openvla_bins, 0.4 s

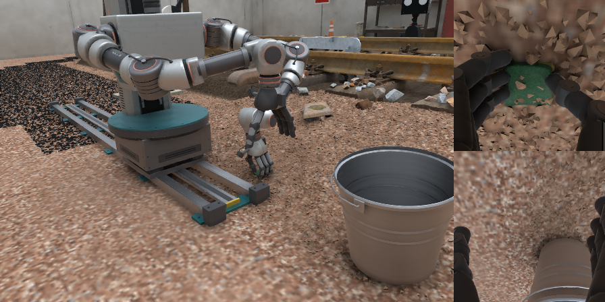R 125 -43 1015, 5 93 36, 80 -25 55, 126, tips 0 -75 145, 23 74 147, 0 74 147, -23 74 147. L 130 82 1412, 17 89 43, -61 -24 76, 39, tips 0 28 144, 23 -27 146, 0 -29 146, -23 -29 146. Base. Camera 630, -5 -93 -36

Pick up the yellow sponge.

128 128 128 128 128 128 255 128 128 128 128 128 128 128 128 128 128 128 128 115 128 118 128 128 128 48 128 128 128 128 129 128 128 128 128 128 128 128 128 128 128
